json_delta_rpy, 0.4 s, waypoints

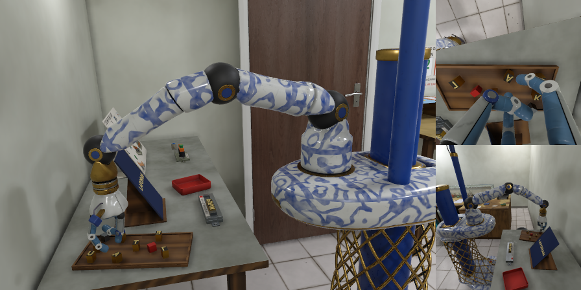R 666 39 63, 0 -1 -100, 74 -68 0, 36, tips 0 28 103, 21 12 147, -21 13 147. Base. Camera 536 836 523, -18 -95 -27, -98 20 -5

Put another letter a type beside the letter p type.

{"arm": {"position": {"x": -6.2, "y": 8.3, "z": -19.1}, "rotation": {"roll": -0.4, "pitch": -0.3, "yaw": 0.0}, "thumb": {"thumb_x": 0.0, "thumb_y": 0.2, "thumb_z": -0.8}, "index": {"index_x": -0.1, "index_y": 0.0, "index_z": 0.0}, "middle": {"middle_x": 0.1, "middle_y": 0.0, "middle_z": 0.0}}}
